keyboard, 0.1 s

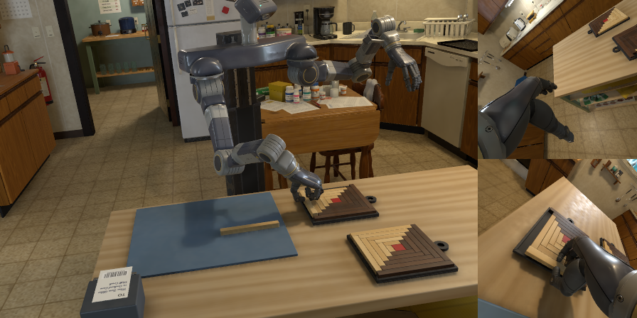R 167 671 1230, -1 100 5, 99 1 13, 4, tips 18 33 106, 18 60 108, 7 44 66, -10 41 59, -21 41 53. L 567 412 1611, 0 100 0, -42 0 91, 96, tips 15 12 123, 21 -106 124, 4 -106 125, -13 -107 122, -28 -104 102. Base. Camera 696, -3 38 92, 100 8 0

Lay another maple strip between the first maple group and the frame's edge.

R> d2 s1 x4
